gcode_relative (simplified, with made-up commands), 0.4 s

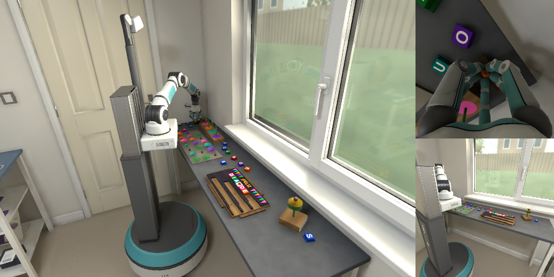R 312 661 40, -5 9 -99, 99 14 -3, 17, tips 0 -17 146, 16 -5 147, 10 13 146, -9 13 146, -16 -5 147. Base. Camera 253 -1343 776, 7 90 -42, 99 -10 -6

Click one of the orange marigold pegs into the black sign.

G91 G1 X0.5 Y-0.9 Z24.1 A0.0 B0.0 C0.0 S1.4
M100 (thumb) 0.0 3.2 -2.2
M100 (index) -3.7 1.5 -4.3
M100 (middle) -2.2 -3.2 -3.7
M100 (ring) 2.1 -3.1 -3.6
M100 (little) 3.8 1.1 -3.7
